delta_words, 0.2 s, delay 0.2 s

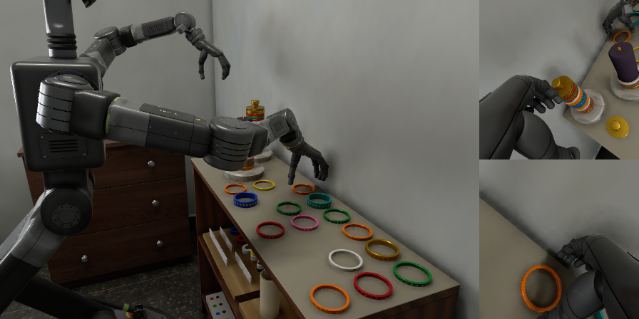R 203 431 1025, 0 100 0, 90 0 44, 89, tips 15 -5 124, 22 98 125, 4 99 125, -13 99 122, -27 95 107. L -103 143 1360, 0 100 0, -98 0 18, 67, tips 15 -6 124, 21 -88 125, 4 -88 125, -13 -88 121, -27 -90 108. Base. Camera 475, 0 34 94, 100 1 0

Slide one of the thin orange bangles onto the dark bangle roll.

R down 30 near 1 close 26t500514500i499488500m500489500r500487500l500493502 L right 0 tipaway 0 open 1t500500500i500500500m500500500r500500500l500500500 B500500500
